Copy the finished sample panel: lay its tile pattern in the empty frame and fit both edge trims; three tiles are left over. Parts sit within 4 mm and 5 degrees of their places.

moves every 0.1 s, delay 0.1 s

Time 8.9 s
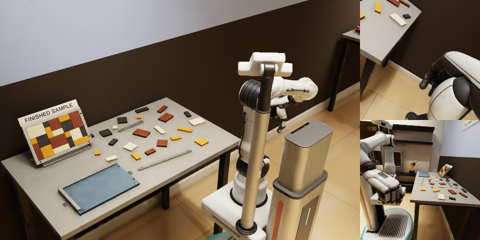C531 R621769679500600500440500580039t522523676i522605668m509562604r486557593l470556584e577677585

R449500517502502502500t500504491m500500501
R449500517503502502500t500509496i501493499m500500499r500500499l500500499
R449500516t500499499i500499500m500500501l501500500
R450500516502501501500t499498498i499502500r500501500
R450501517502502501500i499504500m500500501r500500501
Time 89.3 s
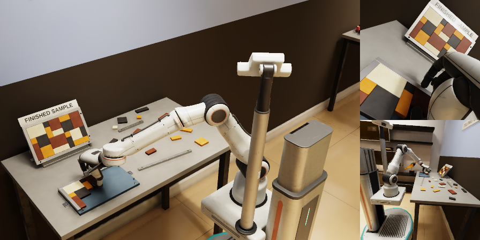C531 R410783585487598515435481574031t523531655i523602657m509564589r485561580l469559573e539691581

Ri500501503m500499508r500499506l501498507
R501498500m500500509r500499504l501499505
R502491500i500499500m500499507r501496506l502497505
R503483502500501500500t502503495i501497495m500499507r500497508l501498505
R506476514499502499500t503508494i502492494r500499506
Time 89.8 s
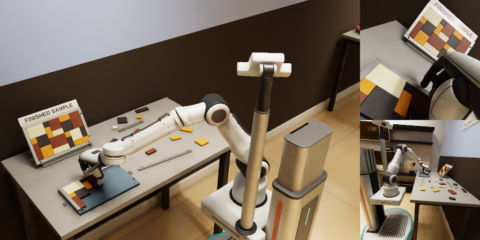C531 R411781585487598515435481574033t521529660i522605662m509563602r486558588l469557581e539691581

R510474528498504498500t501501500i500499500
R514480542497506497500t500502501i500498501m500500498r500501499l501501499
R517490550496507497500t500500499i500498499m499500500r500500501l501500500
R517500553496508497500t501502497i501498497m500500501r500500501
R517506552497508497500t501502498i500499498m500500501
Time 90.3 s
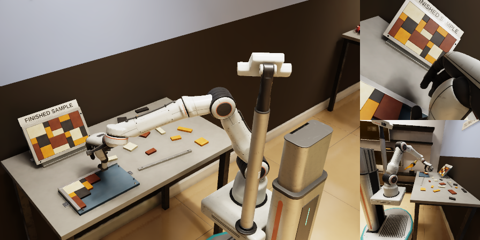C531 R417771601492599511441486580025t523534657i524599658m509562604r486557593l470556584e546686587

R516516548497507497500t500503499i500496499
R515523544497506498500i500497499r500500499
R512522533498505499500t501506498i501494498m500500496r500501496l500501497
R508516523499504499500t501500500i500500501m500500501r499500500l500500501
R504508511t500502500i500497500m500500499r500500499l501500500
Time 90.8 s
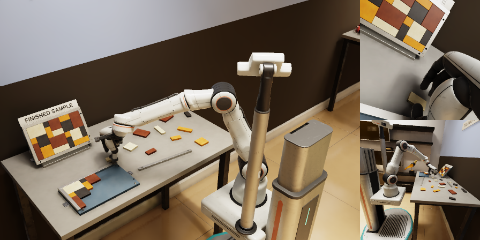C531 R425779624496600505451494587020t523537654i524595656m509562605r486557593l470555584e548685594

Rt500499501i500501501m500500502r500500502l500500502
Rt500502500i500497499l501500500
Rt500500501i500501500r500500501l500500501
hold
Rt500499500
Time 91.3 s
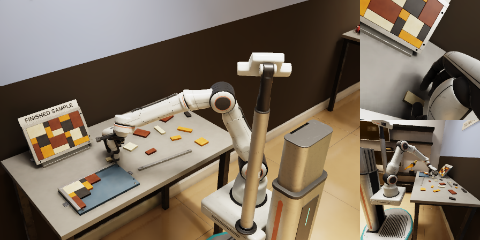C531 R427783628497600504453495588016t524540655i524593656m509561605r486557594l470556585e547685595

R501501500
R499506498
R498509498
R499510499
R501512500t501505501i500496501
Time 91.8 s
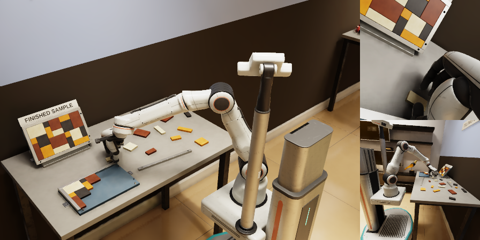C531 R426784627497600504453495588017t522539654i524594656m509562605r486557594l470556585e546686595

R501513500501500500500t502505501
Ri500495500
R502513501i501494499
Ri501494499
Rt502502502i500495500
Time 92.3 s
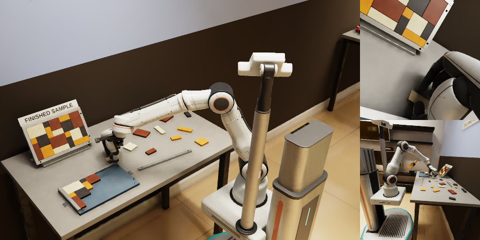C531 R426785627498600502452497588009t522544653i525588657m509561605r486557594l470556585e545686595

Rt502502501i500495500
Rt502503501i501495500
Rt502504501i501495500
Rt502504501i501495500
Rt501505501i500495500
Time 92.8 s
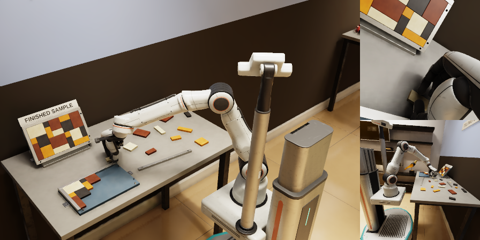C531 R426785627498600502452497588003t523546654i526581657m509561605r486557594l470556585e545686595

Rt501505501i500495500
Rt501505500i500496500
Rt501506500
Rt501506500
R502510503t501499499i499509499
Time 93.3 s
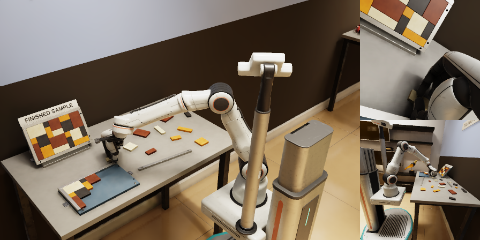C531 R426785626498600502452497588000t523551655i526575657m509561605r486557594l470556585e545686595

R502509503t501492499i498515499
R501508503t502485501i498517499
R502507501t501484503
R502506499t501485503i499505500
R503505498t501486502
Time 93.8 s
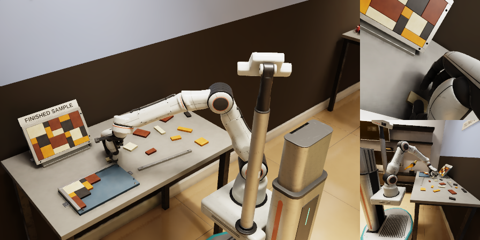C531 R425785628498600502452497588012t524544654i524593656m509562605r486557594l470556585e545686596

Rt501488501
Rt501489501
hold
Rt500492502
R504504498
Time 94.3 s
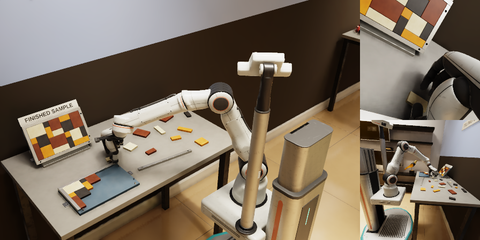C531 R425784628498600502452497588019t525537652i524594656m509562605r486557594l470556585e545686596

R504498499t500494503
R505492500t499495503
R504488501t499499502
R503488501t499504501
Rt500506500
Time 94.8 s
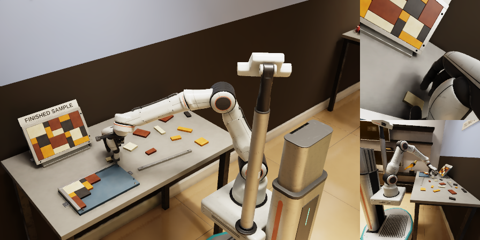C531 R427781627497600504452495588024t524532655i524594656m509562605r486557594l470556585e547685595

Rt500506499
hold
hold
R501503500
R501507500
